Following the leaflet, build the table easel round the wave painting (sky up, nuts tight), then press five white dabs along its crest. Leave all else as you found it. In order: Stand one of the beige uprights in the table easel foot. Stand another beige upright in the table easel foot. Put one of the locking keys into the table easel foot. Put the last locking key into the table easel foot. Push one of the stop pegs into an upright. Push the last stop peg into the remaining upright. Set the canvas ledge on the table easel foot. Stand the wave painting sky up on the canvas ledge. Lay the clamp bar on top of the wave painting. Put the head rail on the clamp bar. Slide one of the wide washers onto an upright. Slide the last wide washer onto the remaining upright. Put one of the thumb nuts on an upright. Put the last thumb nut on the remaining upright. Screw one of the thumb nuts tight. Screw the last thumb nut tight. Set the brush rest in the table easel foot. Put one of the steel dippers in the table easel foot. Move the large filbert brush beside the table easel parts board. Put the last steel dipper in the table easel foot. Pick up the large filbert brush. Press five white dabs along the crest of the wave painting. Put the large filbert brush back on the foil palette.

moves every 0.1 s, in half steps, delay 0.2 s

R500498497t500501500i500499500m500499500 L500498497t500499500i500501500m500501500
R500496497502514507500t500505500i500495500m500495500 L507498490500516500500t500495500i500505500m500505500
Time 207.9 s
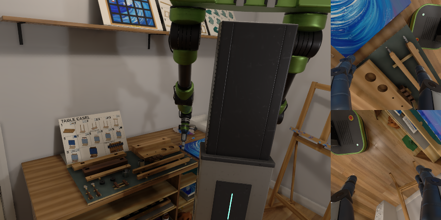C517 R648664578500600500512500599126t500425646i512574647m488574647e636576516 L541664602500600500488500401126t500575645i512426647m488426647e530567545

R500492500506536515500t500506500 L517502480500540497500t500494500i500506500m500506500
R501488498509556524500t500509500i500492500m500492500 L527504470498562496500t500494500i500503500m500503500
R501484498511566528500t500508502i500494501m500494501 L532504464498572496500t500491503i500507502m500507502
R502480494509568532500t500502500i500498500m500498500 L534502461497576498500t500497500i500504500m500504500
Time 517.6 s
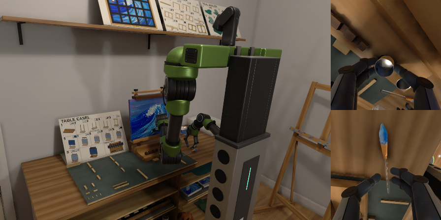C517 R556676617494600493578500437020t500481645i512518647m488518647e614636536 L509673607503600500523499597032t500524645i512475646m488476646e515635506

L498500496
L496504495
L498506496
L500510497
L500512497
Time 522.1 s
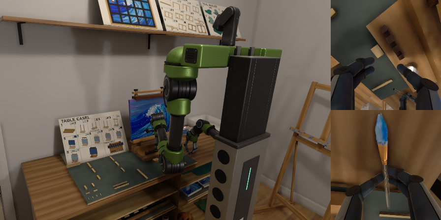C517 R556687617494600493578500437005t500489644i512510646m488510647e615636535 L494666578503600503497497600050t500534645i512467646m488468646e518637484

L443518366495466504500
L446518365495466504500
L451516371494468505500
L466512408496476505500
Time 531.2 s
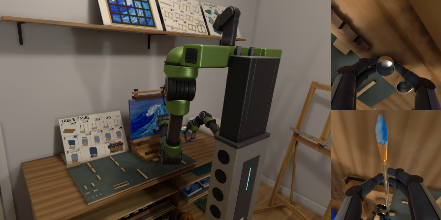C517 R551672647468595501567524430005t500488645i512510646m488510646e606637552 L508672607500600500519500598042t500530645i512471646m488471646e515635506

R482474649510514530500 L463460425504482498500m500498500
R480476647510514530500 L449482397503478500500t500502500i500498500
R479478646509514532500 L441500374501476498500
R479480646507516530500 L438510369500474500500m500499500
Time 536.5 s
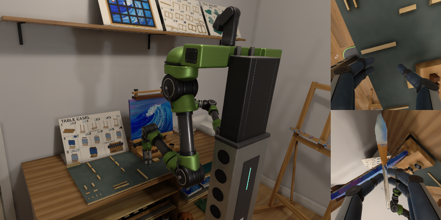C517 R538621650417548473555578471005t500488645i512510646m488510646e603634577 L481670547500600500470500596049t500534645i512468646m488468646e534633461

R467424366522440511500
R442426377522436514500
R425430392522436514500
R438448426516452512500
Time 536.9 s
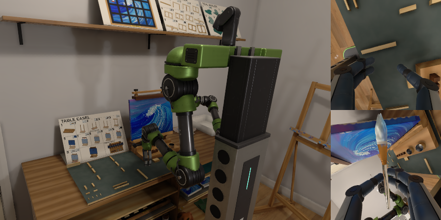C517 R536609627425549454556583497005t500488645i512510646m488510646e601634576 L481670547500600500470500596049t500534645i512468646m488468646e534633461

hold
L502498497
hold
hold
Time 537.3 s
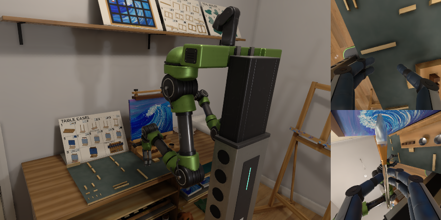C517 R527602615436550441550585518005t500488645i512510646m488510646e596632580 L481670548500600500470500596049t500534645i512468646m488468646e534633461

hold
R471500496
R443502493
R430504493
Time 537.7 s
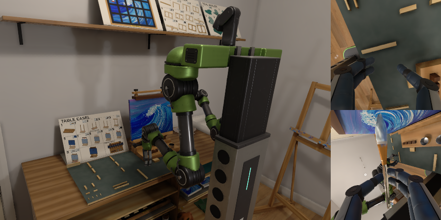C517 R527602615436549441549585518005t500488645i512510646m488510646e596632580 L481670547500600500470500596049t500534645i512468646m488468646e534633461

R435504497
R452504504
R470502510
R486500509
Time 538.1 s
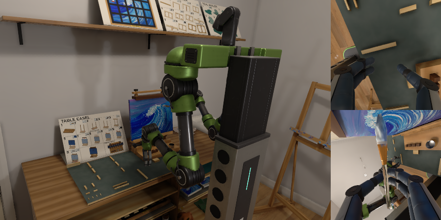C517 R516603614436549441549585518005t500488645i512510646m488510646e592631582 L481670547500600500470500596049t500534645i512468646m488468646e534633461

hold
hold
hold
hold
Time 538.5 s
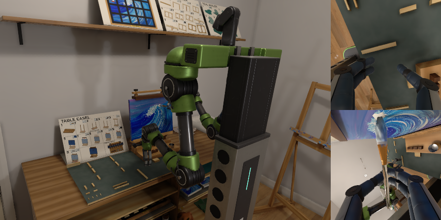C517 R513603616436549441549585518005t500488645i512510646m488510646e591631583 L481670547500600500470500596049t500534645i512468646m488468646e534633461

R506498489
R508498476
R492500464
R471502461
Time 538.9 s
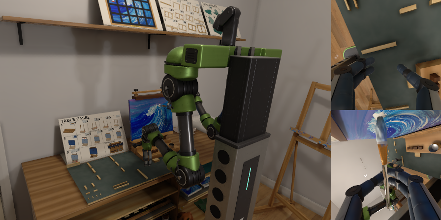C517 R514603614436549441549585518005t500488645i512510646m488510646e591631582 L481670547500600500470500596049t500534645i512468646m488468646e534633461

R462504477
R468504496
R481502509
R494500505
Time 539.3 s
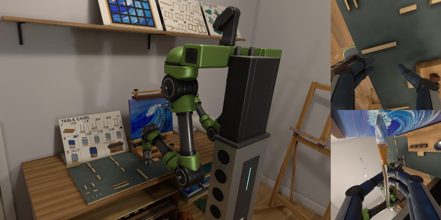C517 R508603611436549441549585518005t500488645i512510646m488510646e590632580 L481670547500600500470500596049t500534645i512468646m488468646e534633461

R504498491
R508498476
R492506467
R473512463
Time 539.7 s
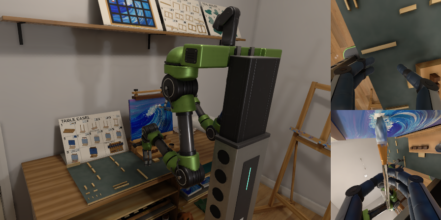C517 R508603610436549441549586518005t500488645i512510646m488510646e590632580 L481670547500600500470500596049t500534645i512468646m488468646e534633461

R464512478
R470508497
R481504509
R494500505
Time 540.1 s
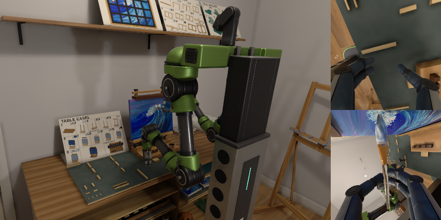C517 R503605606436549441549585518005t500488645i512510646m488510646e589632577 L481670547500600500470500596049t500534645i512468646m488468646e534633461

R504500491
R508500476
R495510466
R476520465
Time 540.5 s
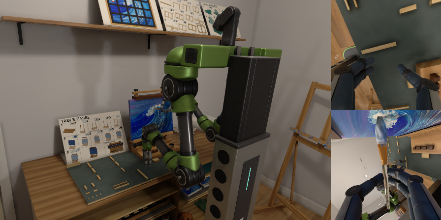C517 R503606605436549441549585518005t500488645i512510646m488510646e589632577 L481670547500600500470500596049t500534645i512468646m488468646e534633461

R468522479
R471514499
R482506507
R494502505
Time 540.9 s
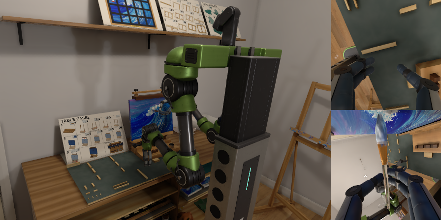C517 R499609602436549441549585518005t500488645i512510646m488510646e589633575 L481670547500600500470500596049t500534645i512468646m488468646e534633461

R506500489
R509502477
R498518469
R482532467
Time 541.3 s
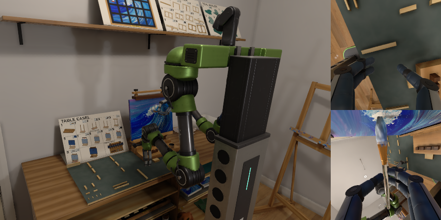C517 R499609601436549441549586518005t500488645i512510646m488510646e589633574 L481670547500600500470500596049t500534645i512468646m488468646e534633461

R473530483
R474520498
R484508508
R496502505
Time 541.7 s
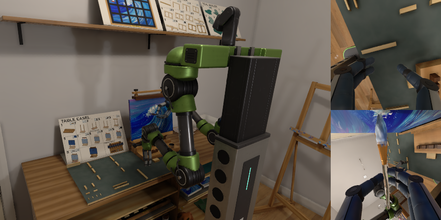C517 R494614598436549441549585518005t500488645i512510646m488510646e589634572 L481670547500600500470500596049t500534645i512468646m488468646e534633461

R516500495
R537502490
R570510500
R597520517
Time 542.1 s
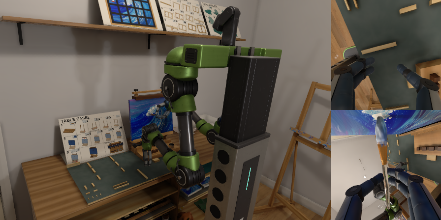C517 R497615598436549441549585518005t500488645i512510646m488510646e590634571 L481670547500600500470500596049t500534645i512468646m488468646e534633461

R615526533
R622530540
R623532542
R616530539
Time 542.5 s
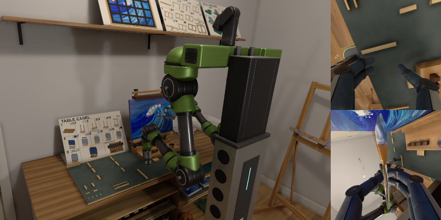C517 R516619603435549441548586518005t500488645i512510646m488510646e597636567 L481670547500600500470500596049t500534645i512468646m488468646e534633461

R583520526
R545510513
hold
hold
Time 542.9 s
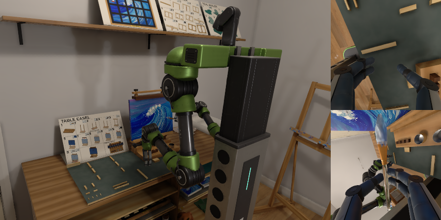C517 R528622608435549441548586518005t500488645i512510646m488510646e601636566 L481670547500600500470500596049t500534645i512468646m488468646e534633461

hold
R523526529500518480500
R544554562500536463500
R558578590500552450500
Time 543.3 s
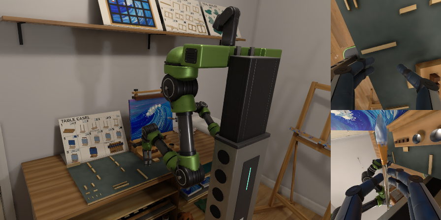C517 R530624610436552444554583516005t500488645i512510646m488510646e601636566 L481670547500600500470500596049t500534645i512468646m488468646e534633461

R558584600500556446500
R553588606499558444500
R549590611500558443500
R546590616502558444500
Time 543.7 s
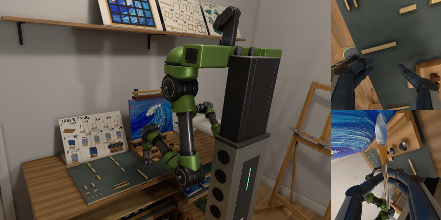C517 R538637625439568461575566497005t500488645i512510646m488510646e603636566 L481670547500600500470500596049t500534645i512468646m488468646e534633461

R543590619503556442500
R543590619503556442500
R543592619503556442500
R543592619506558442500
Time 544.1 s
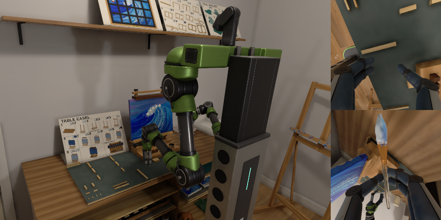C517 R546653645454586478587539470005t500488645i512510646m488510646e602635571 L481670547500600500470500596049t500534645i512468646m488468646e534633461

R543594614506558442500
R535596598507556443500
R527598577506552448500
R517596548506536462500
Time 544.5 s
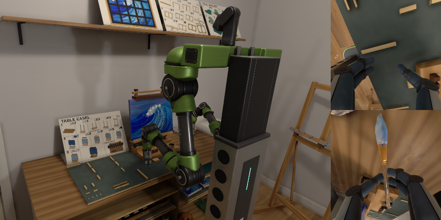C517 R554669665479597490581511442005t500488645i512510646m488510646e600633578 L481670547500600500470500596049t500534645i512468646m488468646e534633461

R509588524505520479500
R502568507
R500544500
R498522499
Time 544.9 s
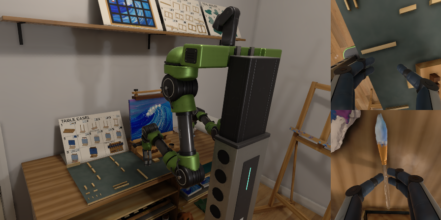C517 R556685671494600493572500430005t500488645i512510646m488510646e597633580 L481670547500600500470500596049t500534645i512468646m488468646e534633461

hold
hold
hold
R500500500
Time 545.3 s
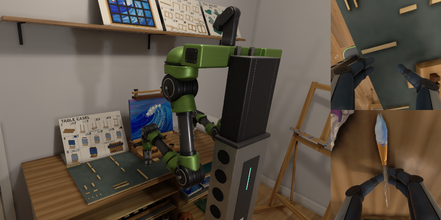C517 R556687671494600495572500430005t500488645i512510646m488510646e597633579 L481670547500600500470500596049t500534645i512468646m488468646e534633461

hold
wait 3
Rt500512495i500490496m500488495
Rt500503499i500497499m500497499
Rt500499500i500501500m500501500
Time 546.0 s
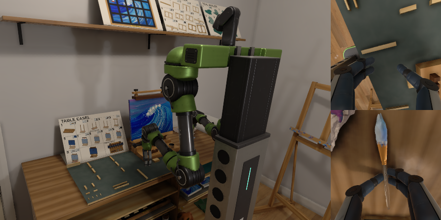C517 R556687671494600495572500430005t500488645i512510646m488510646e597633580 L481670547500600500470500596049t500534645i512468646m488468646e534633461

Rt500498500i500503500m500503500
Rt500497500i500504500m500504500
Ri500504500
Rt500497500i500504501
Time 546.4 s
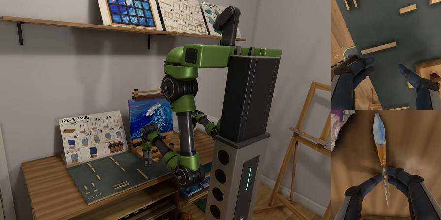C517 R556687672494600495572500430009t500485645i512511646m488512647e597633580 L481670547500600500470500596049t500534645i512468646m488468646e534633461

Ri500504501
Rt500494500i500508501m500505500
Rt500493500i500510501
Rt500495500i500510501
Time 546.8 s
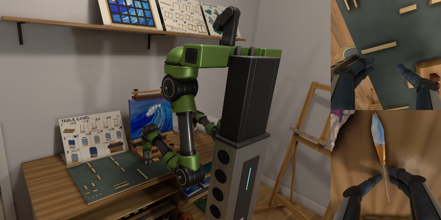C517 R556687671494600495572500430014t500483645i512513646m488515647e597633580 L481670547500600500470500596049t500534645i512468646m488468646e534633461

Rt500499500i500509501
Rt500500501i500509501m500503500
hold
Rt500498500i500508501m500503500
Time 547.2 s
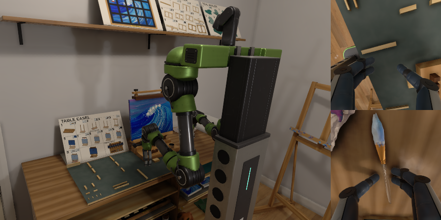C517 R556687671494600494572500430026t500478645i512522646m488519647e597633580 L481670547500600500470500596049t500534645i512468646m488468646e534633461

hold
R501492498i500504502m500502500
R501472496m500501500
R501448496i500502501
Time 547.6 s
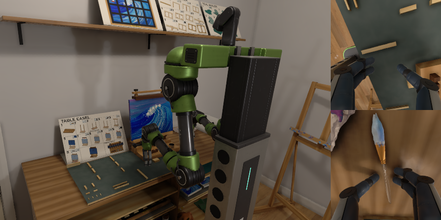C517 R556687671494600494572500430031t500476645i512526646m488522647e597633580 L481670547500600500470500596049t500534645i512468646m488468646e534633461

R503430492i500496499
R510424483i500494499
R527420463
R542420444
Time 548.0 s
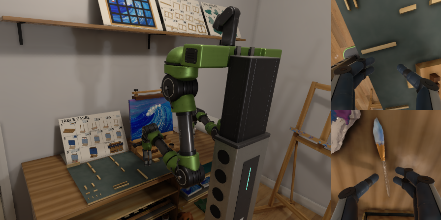C517 R556679671494600495572501430032t500476645i512527647m488523647e598633579 L481670547500600500470500596049t500534645i512468646m488468646e534633461

R554420430
R557422423
R558422421
R552428429
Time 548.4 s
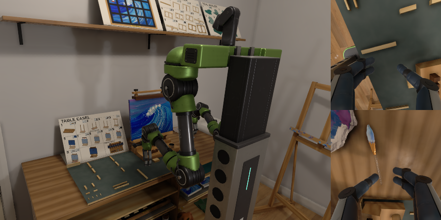C517 R564664660494600495572501430030t500476645i512523647m488523647e601635571 L481670547500600500470500596049t500534645i512468646m488468646e534633461

R536452452
R518476476
hold
hold
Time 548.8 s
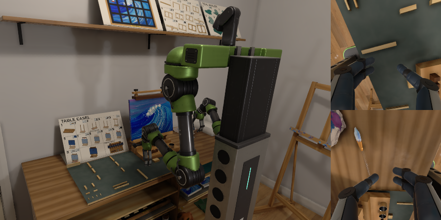C517 R571655651494600495572501430030t500476645i512523647m488523647e603636565 L481670547500600500470500596049t500534645i512468646m488468646e534633461

R501498498
hold
hold
hold
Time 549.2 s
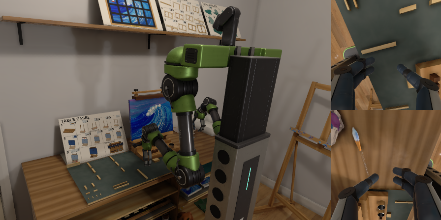C517 R571655651494600494572500430030t500476645i512523647m488523647e603636566 L481670547500600500470500596049t500534645i512468646m488468646e534633461

hold
hold
hold
hold
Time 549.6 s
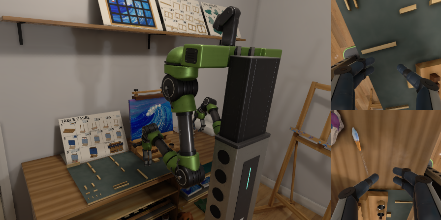C517 R571655651494600494572500430030t500476645i512523647m488523647e603636566 L481670547500600500470500596049t500534645i512468646m488468646e534633461

hold
hold
hold
hold
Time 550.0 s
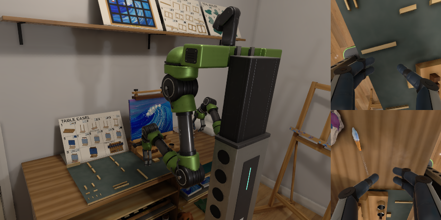C517 R571655651494600494572500430030t500476645i512523647m488523647e603636566 L481670547500600500470500596049t500534645i512468646m488468646e534633461

done
